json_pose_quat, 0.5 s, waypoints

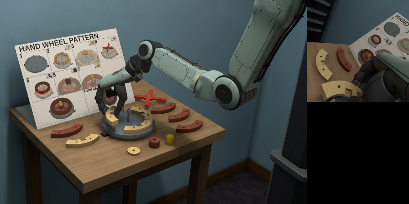R 600 209 80, 0 1 -100, 71 71 0, 21, tips 21 36 148, 31 75 150, 8 76 150, -14 52 67. Base. Camera -702 858 854, 75 -48 -45, -51 -86 6
{"arm": {"position": [0.600, 0.209, 0.080], "rotation": [0.001, -0.384, -0.923, -0.003], "gripper": 0.021, "thumb": [0.021, 0.036, 0.148], "index": [0.031, 0.075, 0.150], "middle": [0.008, 0.076, 0.150], "ring": [-0.014, 0.052, 0.067]}, "base": [0.000, 0.000, 0.000]}

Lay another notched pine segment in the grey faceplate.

{"arm": {"position": [0.631, 0.166, 0.080], "rotation": [-0.001, -0.605, -0.796, -0.001], "gripper": 0.006, "thumb": [0.024, 0.066, 0.137], "index": [0.029, 0.059, 0.145], "middle": [0.007, 0.061, 0.144]}}
